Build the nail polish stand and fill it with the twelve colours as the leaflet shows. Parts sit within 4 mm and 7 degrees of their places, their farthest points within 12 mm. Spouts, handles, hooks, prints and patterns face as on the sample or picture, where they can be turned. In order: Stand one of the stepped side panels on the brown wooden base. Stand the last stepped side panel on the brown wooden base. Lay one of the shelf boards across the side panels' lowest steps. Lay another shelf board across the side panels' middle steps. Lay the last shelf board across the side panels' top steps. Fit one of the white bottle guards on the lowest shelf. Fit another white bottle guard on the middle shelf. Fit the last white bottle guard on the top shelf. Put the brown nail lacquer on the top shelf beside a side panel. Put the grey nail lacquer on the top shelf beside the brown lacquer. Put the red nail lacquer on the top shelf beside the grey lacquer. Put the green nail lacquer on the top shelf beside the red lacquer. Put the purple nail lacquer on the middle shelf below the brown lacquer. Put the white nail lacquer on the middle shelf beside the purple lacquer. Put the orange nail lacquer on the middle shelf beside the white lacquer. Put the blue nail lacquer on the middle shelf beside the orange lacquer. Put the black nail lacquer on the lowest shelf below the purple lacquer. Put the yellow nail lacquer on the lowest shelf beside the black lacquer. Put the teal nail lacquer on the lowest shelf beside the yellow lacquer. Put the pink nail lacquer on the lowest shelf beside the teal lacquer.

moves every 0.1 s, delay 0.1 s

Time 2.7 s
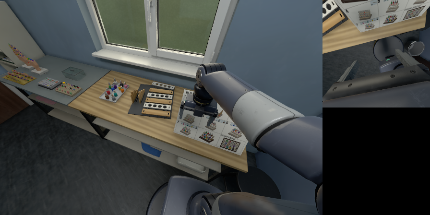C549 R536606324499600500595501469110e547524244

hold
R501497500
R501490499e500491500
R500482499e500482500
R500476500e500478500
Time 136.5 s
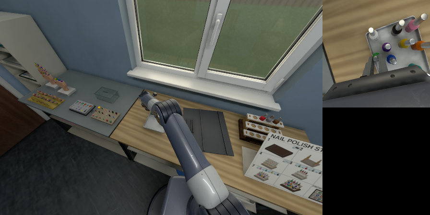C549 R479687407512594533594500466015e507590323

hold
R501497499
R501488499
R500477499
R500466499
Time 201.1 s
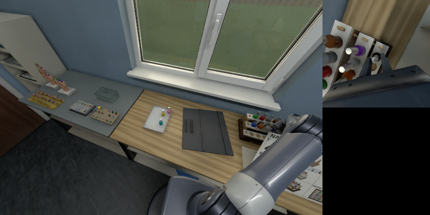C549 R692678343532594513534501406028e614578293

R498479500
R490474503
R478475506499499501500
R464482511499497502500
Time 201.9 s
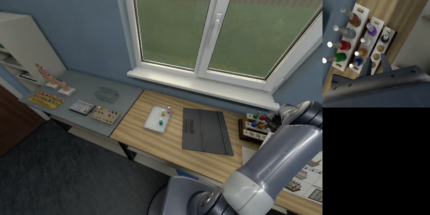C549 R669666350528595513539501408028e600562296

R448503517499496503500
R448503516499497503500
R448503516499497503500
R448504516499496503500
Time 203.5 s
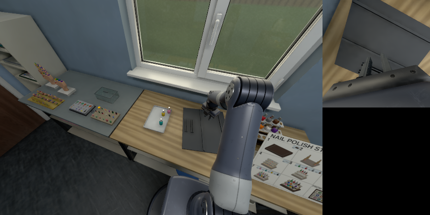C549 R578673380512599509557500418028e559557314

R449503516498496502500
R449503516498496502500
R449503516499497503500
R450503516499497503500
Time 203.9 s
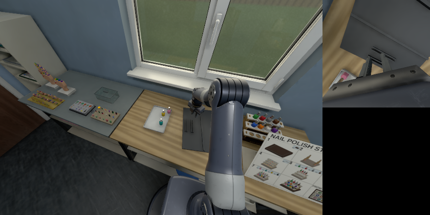C549 R559675386509599506561500421028e551561318

R450503516499496503500
R449504516499496503500
R449503516498497502500
R450503516498497502500
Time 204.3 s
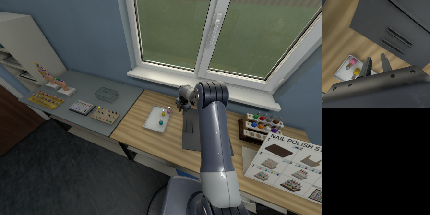C549 R536677393504600505565501424028e540567322

R449503516499497503500
R452503515499497503500
R455502514499497502500
R466502510499497501500
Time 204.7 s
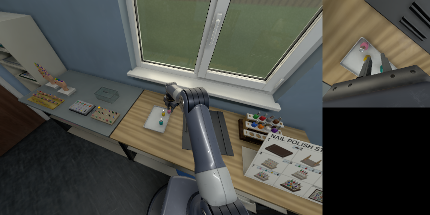C549 R511678401501600501569500427028e527581327

R477501507499498501500
R489500503
hold
hold
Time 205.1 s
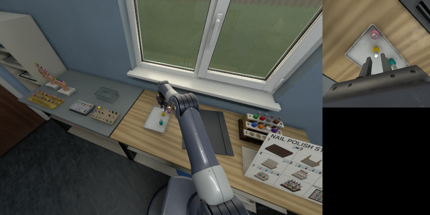C549 R503679403500600500571500429028e524587328

hold
R501508499
R501517499
R501520499
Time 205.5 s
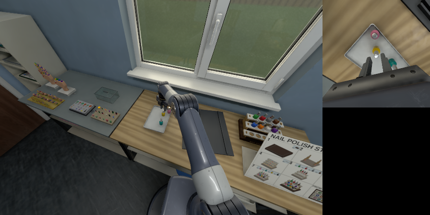C549 R503683403500600500571500429028e524589329

R501516500
R501509499
hold
hold
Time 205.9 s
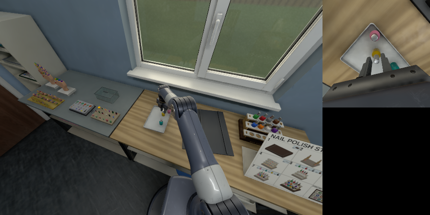C549 R503688403500600500571500429028e524592330

R500499499
R500499499501500500481
hold
hold
hold
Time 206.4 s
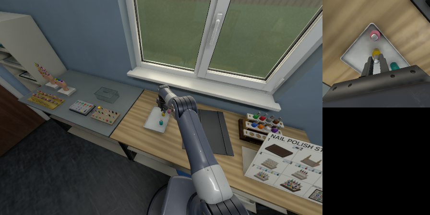C549 R503688403500600501571501429015e524591330

hold
hold
R501493499500500500495
R501483499
R502472498
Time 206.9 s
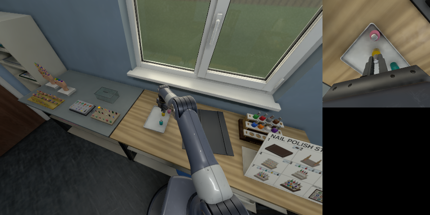C549 R503686403500600501571500429015e524589329

R504466497
R514466494500499500500
R530472490500498500500
R543479485500497500500
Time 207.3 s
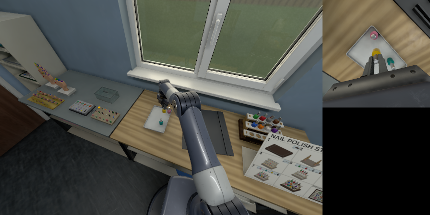C549 R507673402500600501571501430015e528577325

R549487482499496500500
R551492482499496500500
R552495482500497500500
R552496481500497500500
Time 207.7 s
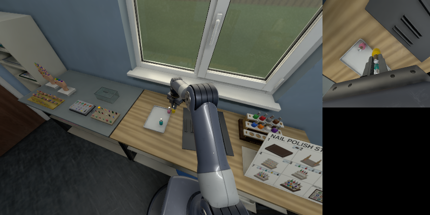C549 R526668396500600500575501433015e537568322

R552496481500496500500
R552496482500496500500
R552496482500496500500
R553497481500496499500
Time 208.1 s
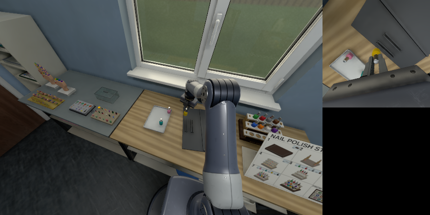C549 R548667389499600501578501438015e548561318

R553497481500497499500
R552497481500497500500
R552496482500496500500
R552496482500496499500
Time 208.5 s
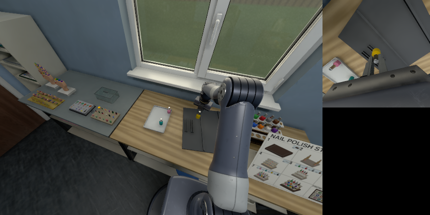C549 R574666381499600501582501442015e563556312

R551496482499497499500
R552496482500497500500
R552497482500496500500
R552497482500496500500
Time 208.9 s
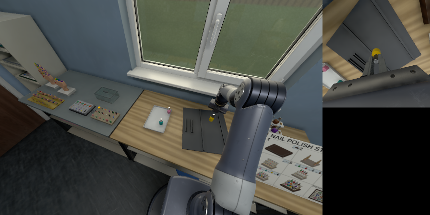C549 R594665375499600501584501446015e571556309

R551497482500496499500
R551496482500497499500
R551496482500497500500
R552497482500496500500
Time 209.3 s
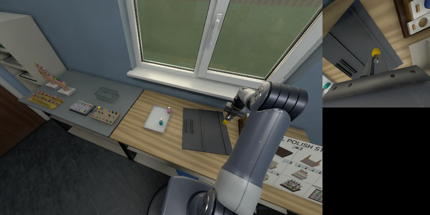C549 R616663367500600501587501451015e582557306

R552497482500496499500
R552497482500497499500
R552496482500497500500
R551497482500496500500
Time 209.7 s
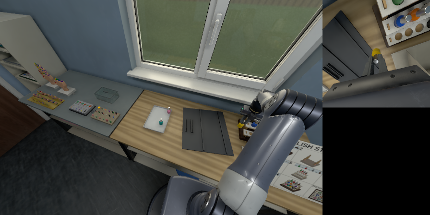C549 R642662359500600501590501457015e596564301

R551497482500496499500
R551498482500497499500
R551501482500497500500
R549509484500496500500
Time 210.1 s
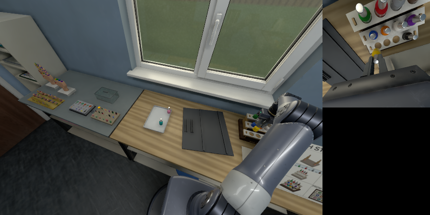C549 R662661353500600501592501461015e605571299

R543518486
R530523489500498499500
R516522494
R505515498
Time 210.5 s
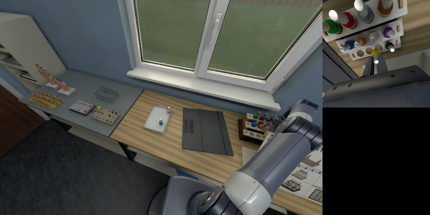C549 R680669347499600501594501465015e616587297

R500506499
hold
hold
hold
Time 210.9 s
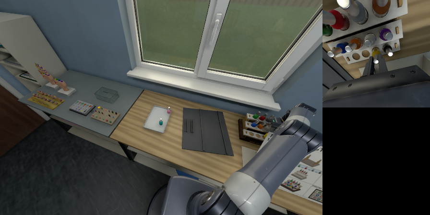C549 R682673347500600501594500466015e617591297

hold
R498499500
hold
R498499500
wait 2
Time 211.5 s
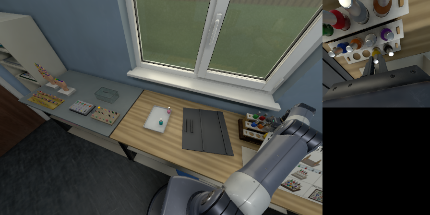C549 R681673347500600501594500466015e617590297

R499504499
R499510498501500501500
R499512498
R500510499
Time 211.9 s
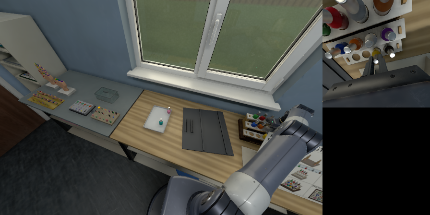C549 R681676347499600501594502466015e617591297

R500505499
R499501499500500500514
hold
hold
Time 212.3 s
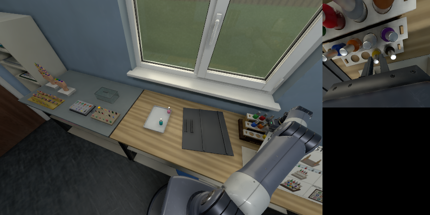C549 R681678347499600502594502466029e618593297

hold
R500497499
R499488499
R497476500
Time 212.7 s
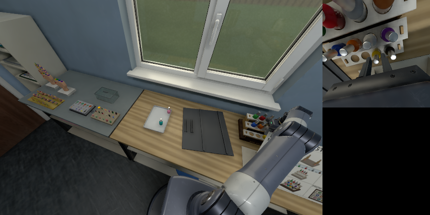C549 R681678347499600501594502466029e618593297

R490464502
R481459504
R467465508
R455476511
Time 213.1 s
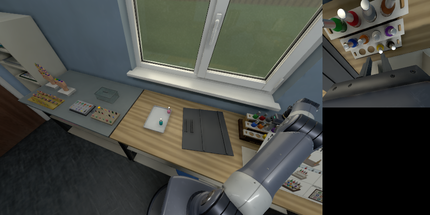C549 R673661349499600502594502466029e611577297

R448489513
R446498513
R447504513
R448505513
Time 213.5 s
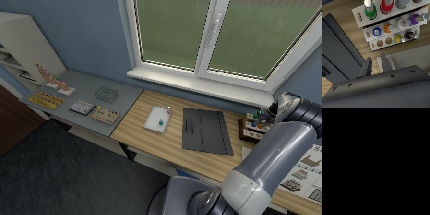C549 R653659354499600501594501466029e602566298

R447506514500500500500
R446506514
R446506513
R447506513
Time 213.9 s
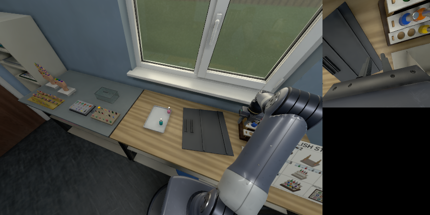C549 R627663361499600501594501466029e587557302

R447506513
R447506512
R447506511
R446506511
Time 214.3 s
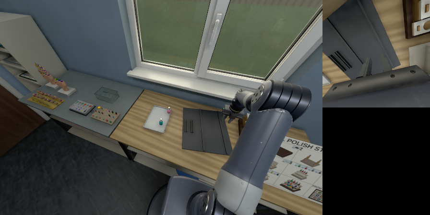C549 R607665365499600501594501466029e579554305

R446506511
R446506511
R447506510
R447506509
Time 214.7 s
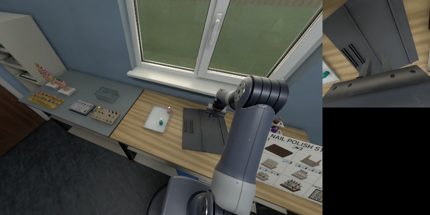C549 R581669371499600501594501465029e565553309

R447506509
R446506509
R446506508
R446506508
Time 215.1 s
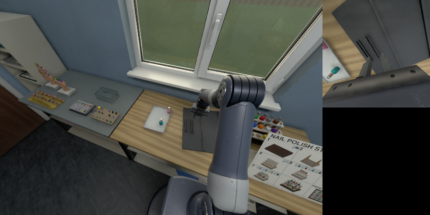C549 R557672375499600501594501465029e553554313

R446506508
R447506507
R446506506
R447506506
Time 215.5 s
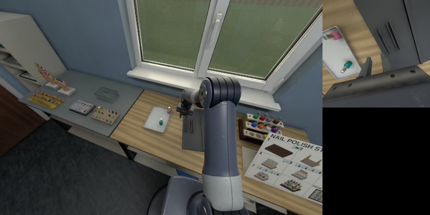C549 R536674377499600501594501465029e543557315

R447506506500500500500
R447506505
R449505505
R453505504
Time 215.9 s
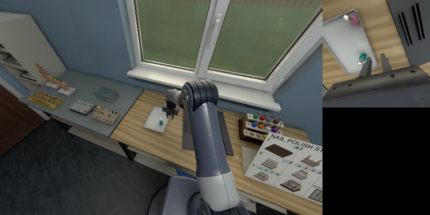C549 R513677380500600500594500465029e531562317

R463504503
R475502502
R488500500
hold
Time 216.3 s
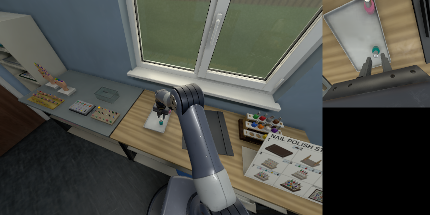C549 R498679381500600500594500465029e521568318

hold
hold
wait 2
R502500499
hold
